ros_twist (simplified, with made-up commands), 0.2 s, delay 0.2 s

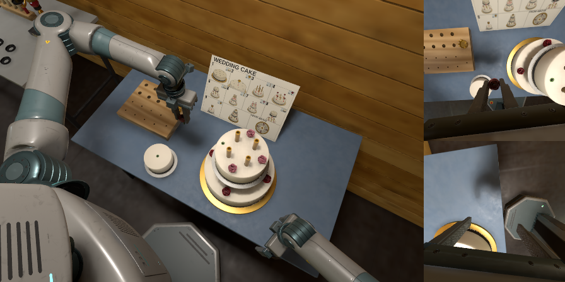R 425 -239 151, 0 14 -99, -100 1 0, 128. L 497 274 308, 0 0 -100, 34 -94 0, 30. Base. Camera 231 -172 1116, 30 33 -90, 69 -72 -3

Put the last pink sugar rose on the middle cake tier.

right_twist: {linear: {x: 0.000, y: -0.002, z: -0.001}, angular: {x: 0.00, y: 0.00, z: 0.00}}
right_gripper: {position: 0.128}
left_twist: {linear: {x: 0.047, y: -0.219, z: 0.083}, angular: {x: -0.01, y: -0.03, z: -0.08}}
left_gripper: {position: 0.026}
cmd_vel: {linear: {x: 0.000, y: 0.000}, angular: {z: 0.00}}
